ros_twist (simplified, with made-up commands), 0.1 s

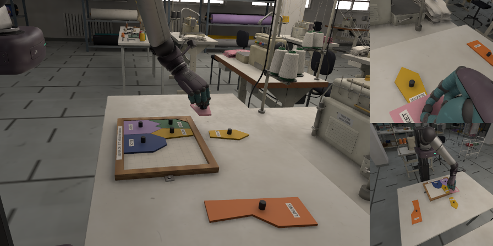R 625 58 103, 32 16 -93, 45 -89 0, 2, tips 15 35 124, 16 60 125, 6 44 69, -10 40 61, -20 38 55. Base. Camera 310 -785 427, 27 87 -40, 96 -27 4

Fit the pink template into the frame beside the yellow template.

twist: {linear: {x: -0.046, y: -0.038, z: -0.003}, angular: {x: 0.01, y: -0.02, z: -0.72}}
gripper: {position: 0.000}
thumb: {thumb_x: 0.000, thumb_y: 0.000, thumb_z: 0.000}
index: {index_x: 0.000, index_y: 0.000, index_z: 0.000}
middle: {middle_x: 0.000, middle_y: 0.000, middle_z: 0.000}
ring: {ring_x: 0.000, ring_y: 0.000, ring_z: 0.000}
little: {little_x: 0.000, little_y: 0.000, little_z: 0.000}
cmd_vel: {linear: {x: 0.000, y: 0.000}, angular: {z: 0.00}}
